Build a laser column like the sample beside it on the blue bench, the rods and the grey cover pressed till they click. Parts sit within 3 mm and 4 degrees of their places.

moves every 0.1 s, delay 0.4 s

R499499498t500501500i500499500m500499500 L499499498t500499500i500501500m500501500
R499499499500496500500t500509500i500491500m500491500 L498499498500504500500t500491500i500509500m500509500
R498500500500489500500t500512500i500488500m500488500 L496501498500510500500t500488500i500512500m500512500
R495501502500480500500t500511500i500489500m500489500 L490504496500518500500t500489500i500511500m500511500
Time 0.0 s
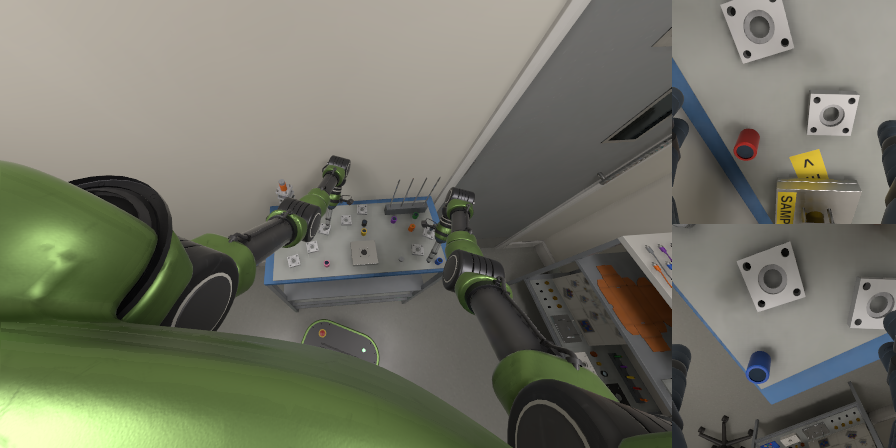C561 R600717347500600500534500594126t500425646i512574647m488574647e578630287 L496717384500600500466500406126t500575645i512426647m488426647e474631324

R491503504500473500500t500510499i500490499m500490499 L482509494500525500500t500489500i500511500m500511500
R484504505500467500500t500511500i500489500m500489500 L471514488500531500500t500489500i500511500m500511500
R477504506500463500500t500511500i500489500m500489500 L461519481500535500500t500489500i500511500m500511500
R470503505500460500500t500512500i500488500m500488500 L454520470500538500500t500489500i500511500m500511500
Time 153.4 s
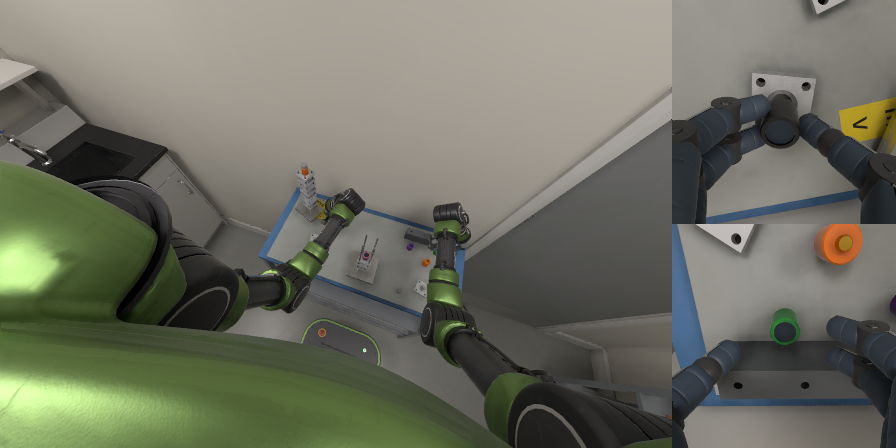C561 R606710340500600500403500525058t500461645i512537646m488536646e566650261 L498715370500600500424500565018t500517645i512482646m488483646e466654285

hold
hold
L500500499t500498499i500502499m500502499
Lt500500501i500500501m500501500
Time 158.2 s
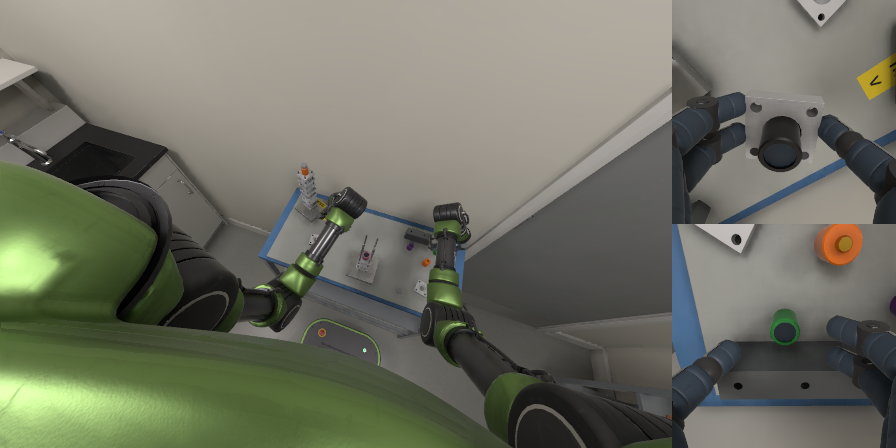C561 R606710340500600500403500525058t500461645i512537646m488536646e566650261 L502690357500600500456500590045t500531645i512468647m488468647e461656274

L522440468499528500500
L525447465500527500500
L527456461500525500500
L528469459500522500500
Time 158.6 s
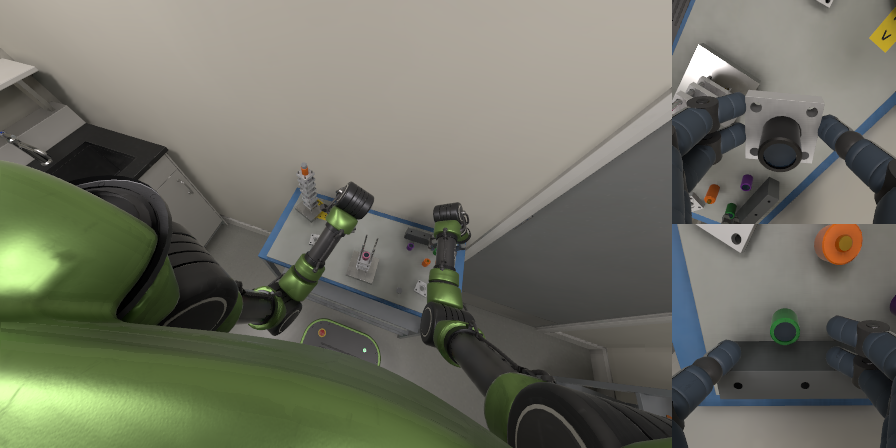C561 R606711340500600500403500525058t500461645i512537646m488536646e566650261 L509670347500600500486500599045t500531645i512468647m488468647e461656272

L527481459499519500500
L524492464499514500500
L519498471499510499500
L512501482499506499500
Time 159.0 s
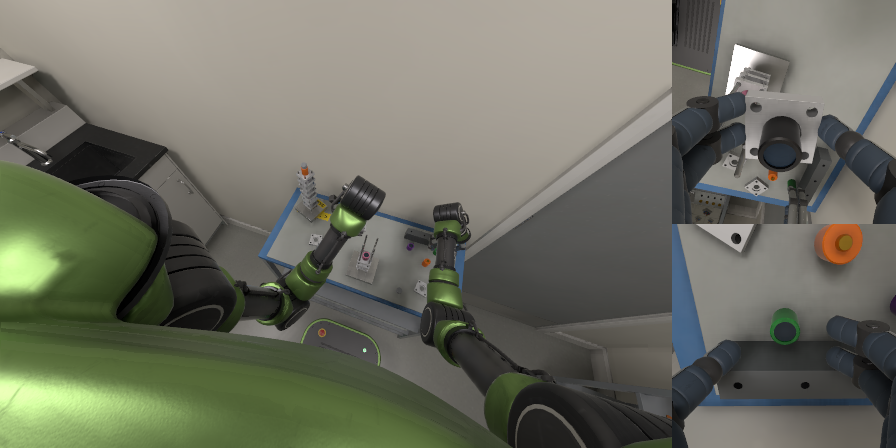C561 R606711340500600500403500525058t500461645i512537646m488536646e566650261 L516655338500600501513499599045t500531645i512468647m488468647e466656275

L505501490
hold
hold
hold
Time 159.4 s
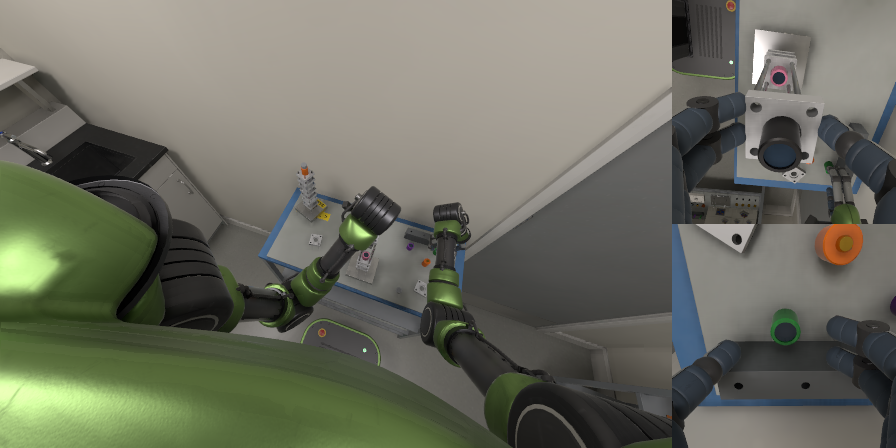C561 R606711340500600500403500525058t500461645i512537646m488536646e566650261 L524650326499600500531500595045t500531645i512468647m488468647e469655274

L499504500
L499510500
L498513500
L498514500
L498512500
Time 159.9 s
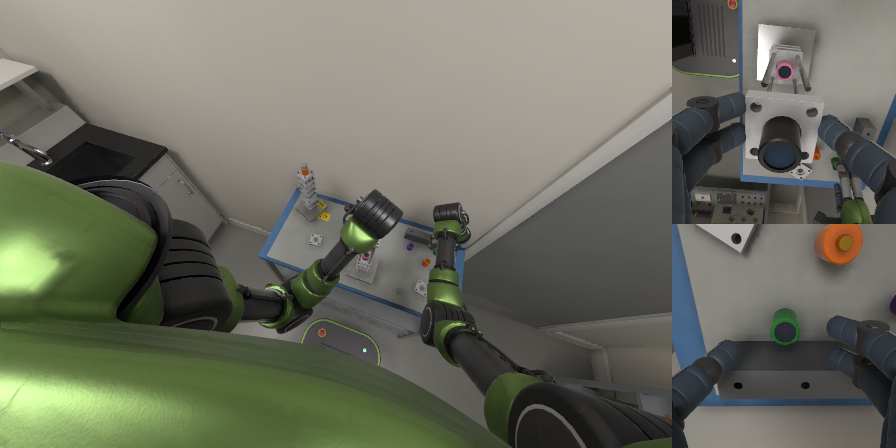C561 R606711340500600500403500525058t500461645i512537646m488536646e566650261 L526651324500600500533500594045t500531645i512468647m488468647e469655273

L499511500
L499510499501501500500
L499509499
hold
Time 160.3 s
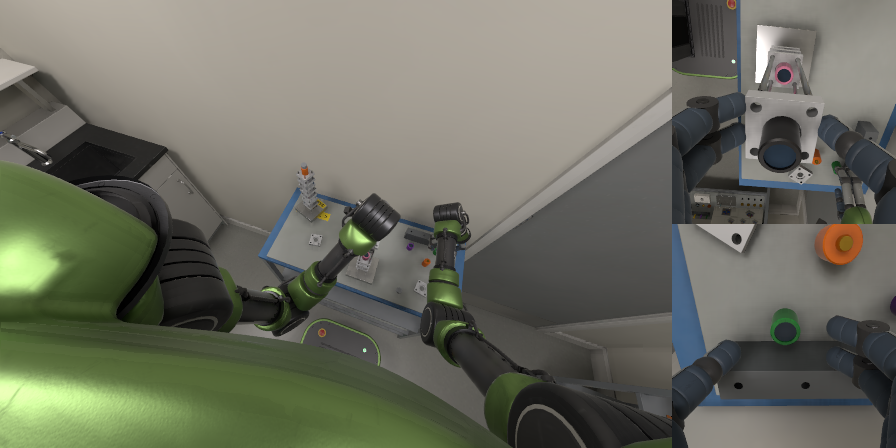C561 R606711340500600500403500525058t500461645i512537646m488536646e566650261 L526655324500600500533500594045t500531645i512468647m488468647e466656272

L499502499500500500500
hold
hold
hold
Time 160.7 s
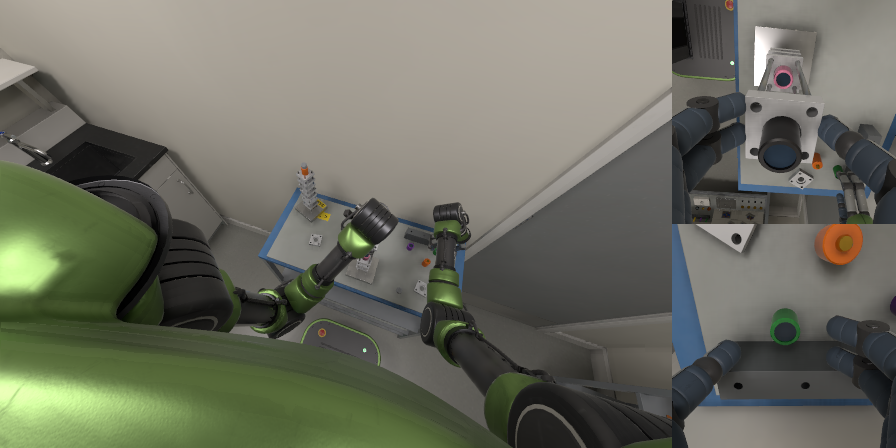C561 R606711340500600500403500525058t500461645i512537646m488536646e566650261 L525658324500600500534500594045t500531645i512468647m488468647e464656270

L499505499
L499512499
L499520499
L499525499
L499526499500500499500
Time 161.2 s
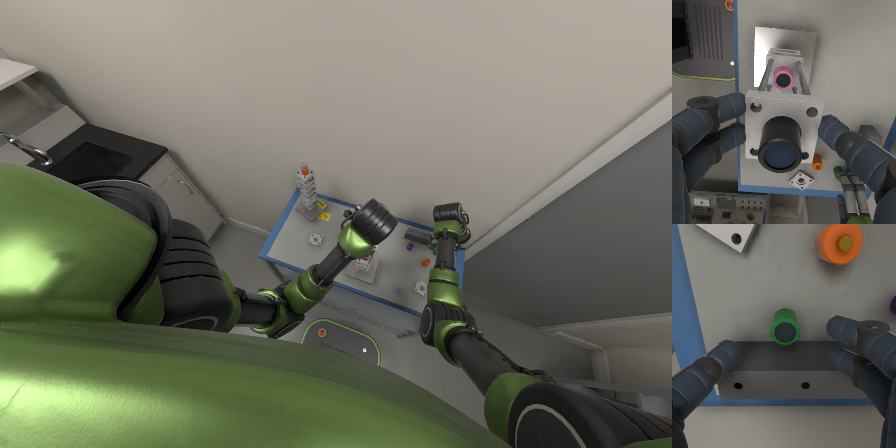C561 R606711340500600500403500525058t500461645i512537646m488536646e566650261 L525659324500600500534500594045t500531645i512468647m488468647e463656270

L499525499499500497500
L498519500498500492500
L497514500496500487500
L496509500493500481500
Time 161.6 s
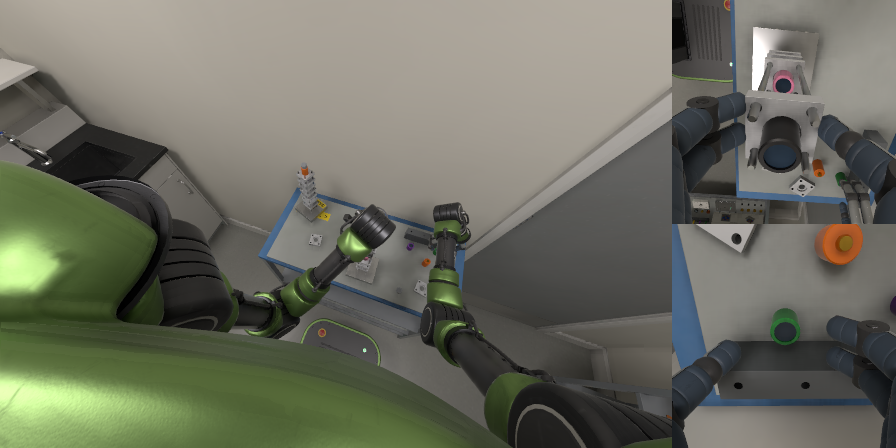C561 R606711340500600500403500525058t500461645i512537646m488536646e566650261 L525665324500600500534500594045t500531645i512468647m488468647e460657268

L495505500491500477500
L495503500490500474500
L496502500491500474500
L497501500494500481500
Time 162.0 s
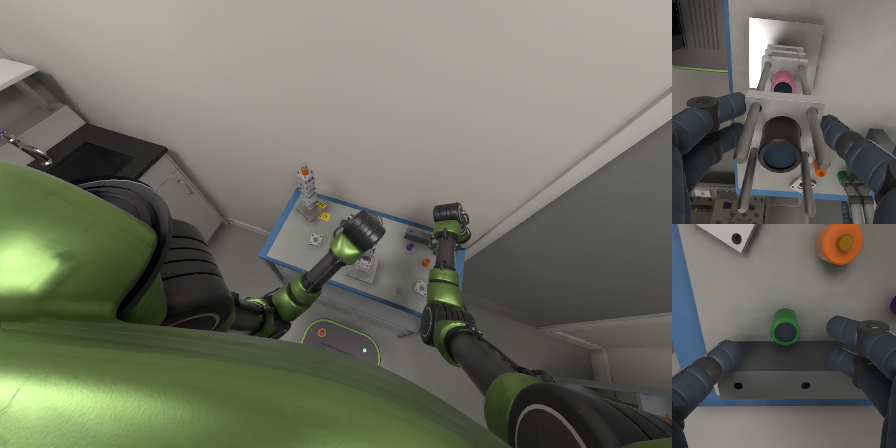C561 R606711340500600500403499525058t500461645i512537646m488536646e566650261 L525672325509600497534500594045t500531645i512468647m488468647e455657264

Lm500508498
L500499499501500502500
L502499499504500511500
L502500498505500512500i500510498m500501500
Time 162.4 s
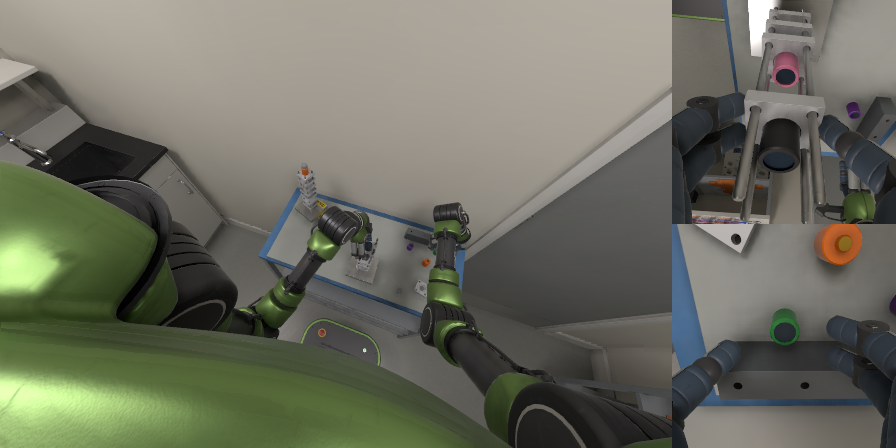C561 R606711340500600500403500525058t500461645i512537646m488536646e566650261 L525673325535593487534500594045t500531645i512468647m488468647e448657257

L501502499504500509500
L500507499
L499512499
L499519499
